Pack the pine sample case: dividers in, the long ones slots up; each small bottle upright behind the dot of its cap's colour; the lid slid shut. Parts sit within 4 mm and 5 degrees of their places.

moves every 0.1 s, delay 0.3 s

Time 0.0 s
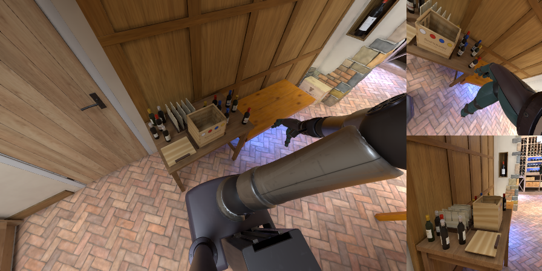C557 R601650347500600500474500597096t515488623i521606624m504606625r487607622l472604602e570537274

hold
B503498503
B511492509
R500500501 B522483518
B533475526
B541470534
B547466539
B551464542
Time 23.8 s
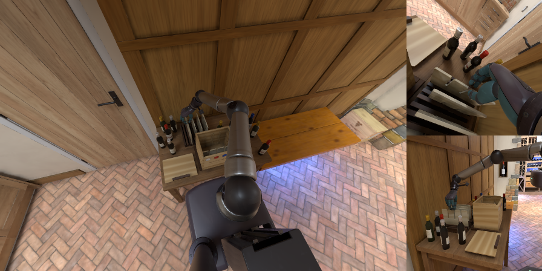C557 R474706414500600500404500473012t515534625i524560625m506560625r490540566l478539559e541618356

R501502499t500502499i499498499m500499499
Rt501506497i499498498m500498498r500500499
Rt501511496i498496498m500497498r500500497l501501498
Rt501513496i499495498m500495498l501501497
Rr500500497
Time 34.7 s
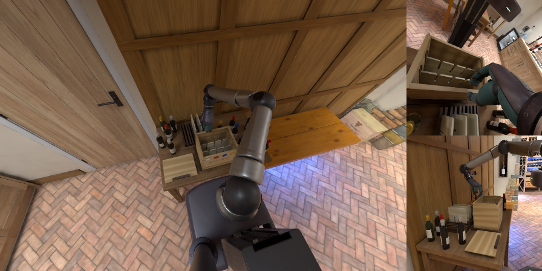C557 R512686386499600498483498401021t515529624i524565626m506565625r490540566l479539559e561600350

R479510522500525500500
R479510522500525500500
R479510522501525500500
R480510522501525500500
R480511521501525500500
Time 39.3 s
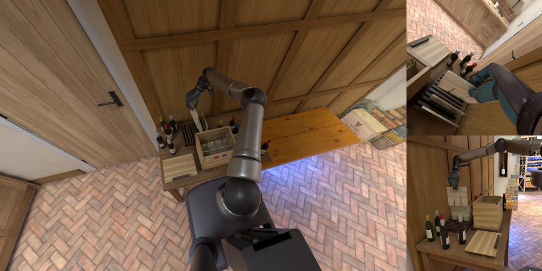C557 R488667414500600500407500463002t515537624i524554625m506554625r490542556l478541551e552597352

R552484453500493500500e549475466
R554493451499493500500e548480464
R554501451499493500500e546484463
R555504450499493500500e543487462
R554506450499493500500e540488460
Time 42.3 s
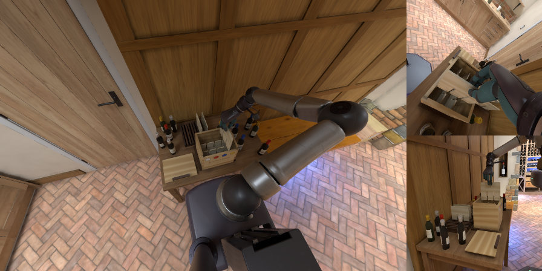C557 R537666370500600501404500471002t515537624i524554625m506554625r490542556l478542551e597575311

hold
hold
hold
R499499498
hold
hold
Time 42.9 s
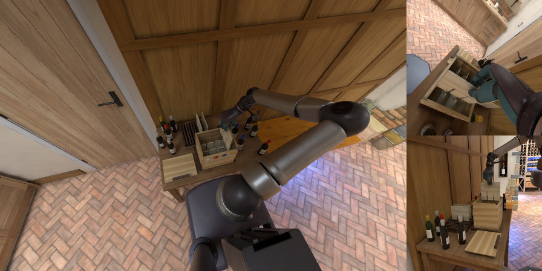C557 R537666370500600501403500474002t515537624i524554625m506554625r490542556l478542551e598575310

R499502498
R499505498
R499510498
R499512499
R499510499
hold
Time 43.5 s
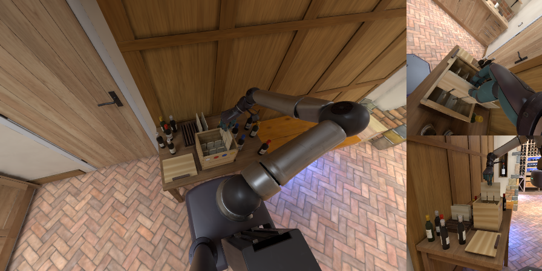C557 R537666370500600501403500474002t515537624i524554625m506554625r490542556l478542551e598575310

hold
hold
hold
R500510498
R500522499
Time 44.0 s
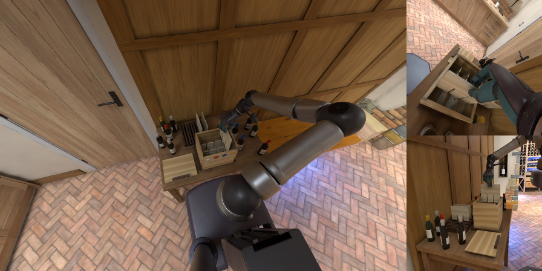C557 R537670370500600501403500474002t515537624i524554625m506554625r490542556l478542551e598577311

R500537499e507526510
R500547500e507532513
R500554499e506536515
R500556499501500500500e504537516
R500557499e502537516
R500557498e501536515
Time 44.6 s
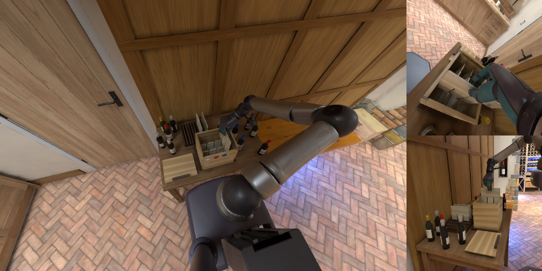C557 R537679370500600500403500474002t515537624i524554625m506554625r490542556l478542551e599583314

R499552498
R500545499
R499534499
R500524499
R500514498
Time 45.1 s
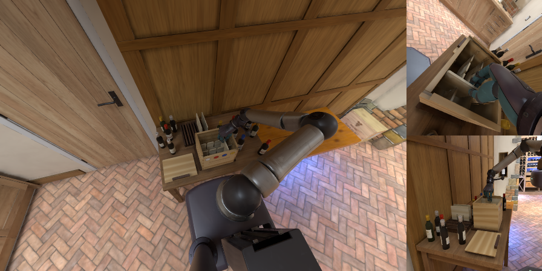C557 R537702370499600501403500474002t515537624i524554625m506554625r490542556l478542551e600598320

hold
R499502499
hold
hold
R500500499t500506498i499497499m500497499
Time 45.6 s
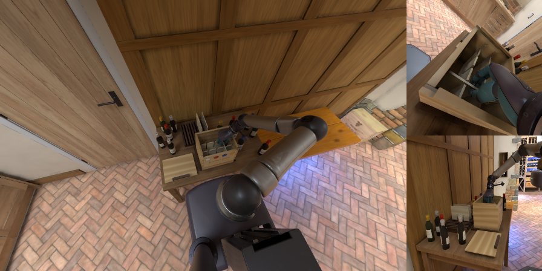C557 R537712370500600501403500474002t515537624i524554625m506554625r490542556l478542551e600604323

R501499499t499500500i500501500m500500501
Rt500498500i500502500m500502500
Rt500496500i500504500m500504500
Rt500496500i500504500m500504499
R500499499t500497500i500505500m500504500r500500501l500500501
Rt500499500i500503500m500503500r500500503l500498504
Rr500499503l500499503
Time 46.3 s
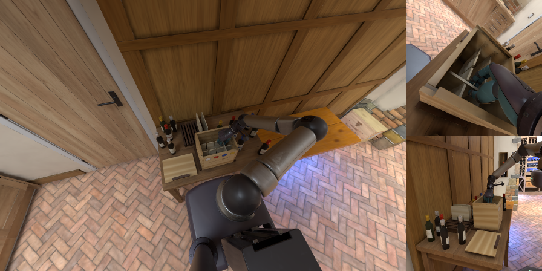C557 R537712370500600501403500474006t515535624i524556625m506556625r490542556l478542551e600604323

R500497499t501497500i500505500m500505500r500498507l501498505
R501484499l500500503
R501467500l500500503
R503449500r500500502l500500502
R501439502r500500502
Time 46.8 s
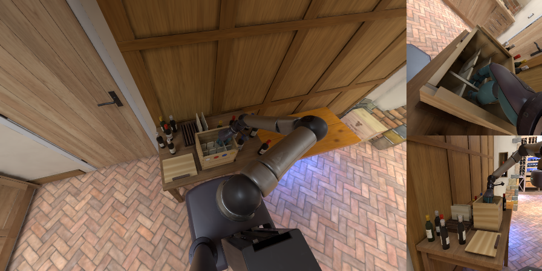C557 R537712370500600501403500474014t515532624i524561625m506561625r490541560l478540555e600604323

R490445513
R476458528l500500501
R463472541
R456480548
R453487550
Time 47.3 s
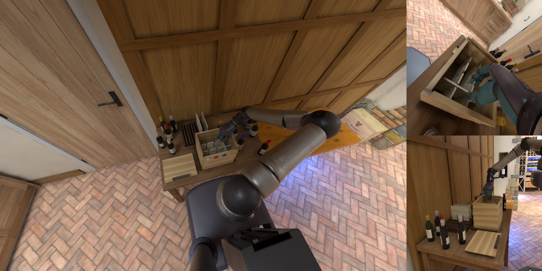C557 R538694372500600502403500474020t515529624i524565625m506565625r490540566l478540558e600592319

R452494551l501499501e461518542
R453503550500499500500
R454512550
R455519549
R455525548500500500500
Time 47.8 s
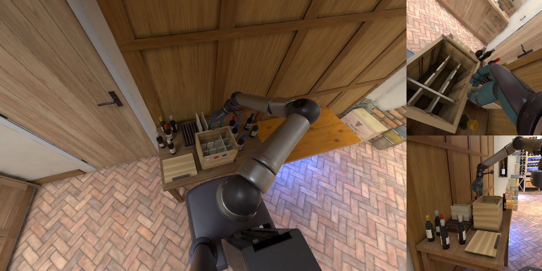C557 R522686389500600501404500474020t515529624i524565625m506565625r490540566l478539559e587593333

R456528546
R459530543500500500500
R467530535
R476529526
R486521515
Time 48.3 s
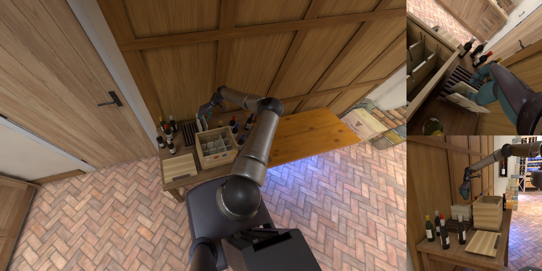C557 R505693409500600500404500473020t515529624i524565625m506565625r490540566l479539560e568606349

hold
hold
hold
hold
hold
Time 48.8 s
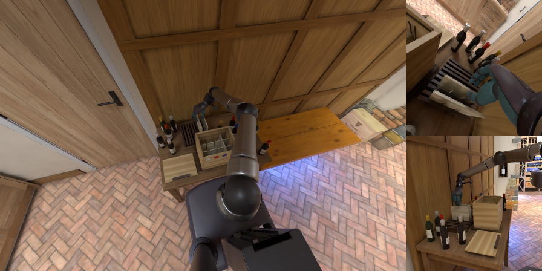C557 R495703419500600500404499473020t515529624i524565625m506565625r490540566l479539560e551619354

hold
hold
R501499499
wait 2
R501509498t500505500i500495500m500495500
R501518498
R501522497i500495500m500495500
R501520498t500504500i500495500m500495500
R500513498t500504500i500495500m500495500
Rt500504500i500495500m500495500
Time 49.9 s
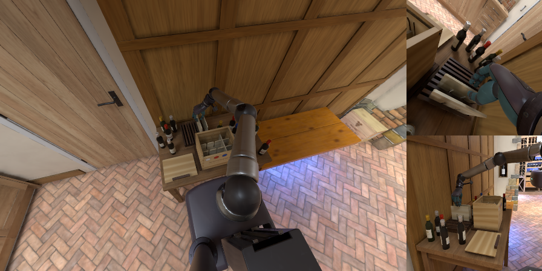C557 R495706420500600500404500473014t515533624i524561625m506561625r490540566l479539560e551621355

Rt500504500i500495500m500495500
Rt499500500i500495500m501500500
Rt500504498i499498499m500498498
Rt501510496i498497498m500497497r500501498l500501498
Rt501515495i498496497m499494497r500500497l501500497
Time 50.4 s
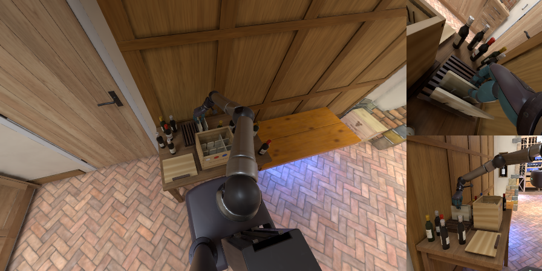C557 R495711419500600500404500473004t515536625i524555626m506555626r490540566l479539560e549624355

Rt501513496l501500497
R501497499r500500497l501500497
R501489499i499494498r500500497
R500478499r500500497l500500498
R500460499500499499500r500500497l500500498
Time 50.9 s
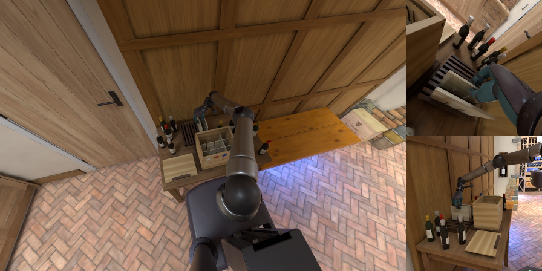C557 R496711419500600500404500473002t515538624i523555625m506555625r490540563l479539557e549624355

R500445499
R500433499500497500500r500501497l500501498e509462498
R500426499500495500500e506462497
R500423498500493500500
R501423496499493500500r499501499l500501499
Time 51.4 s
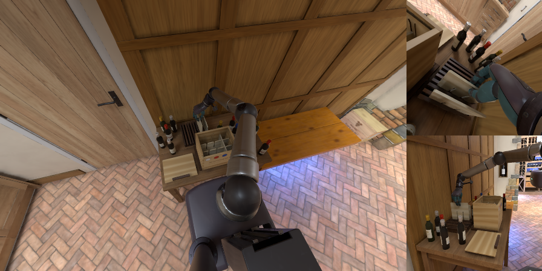C557 R496702420500600500404500472001t515538624i524555625m506555625r491540559l479539554e551617354

R504424490499492500500
R508426484499492500500
R514432472500492500500r500501499l500501499
R521441460500493500500
R527457448500493500500
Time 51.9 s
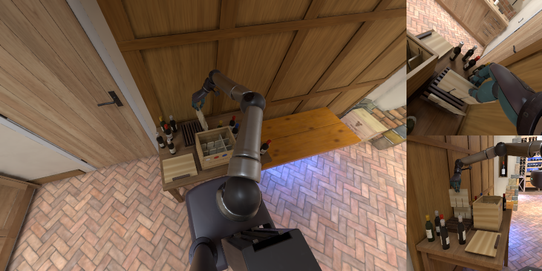C557 R496673419500600500406500465001t515538624i524555625m506555625r490541557l479541552e554601353

R532472440499493500500e548463464
R534488435499492500500e549471461
R536500433499492500500e548477460
R536508432499492500500e544480459
R535512432499492500500e541483458
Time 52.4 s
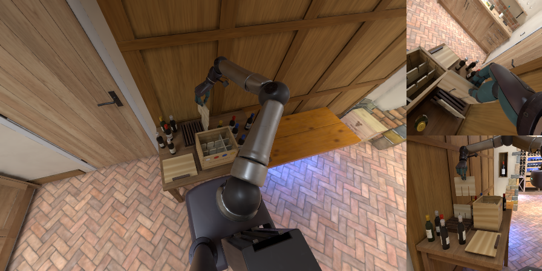C557 R504651404500600501411500455001t515538624i524555625m506555625r490542556l478542551e567583343

R533513436500494500500e536486460
R529512443500495500500
R523510456
R516507468499498500500
R509504481
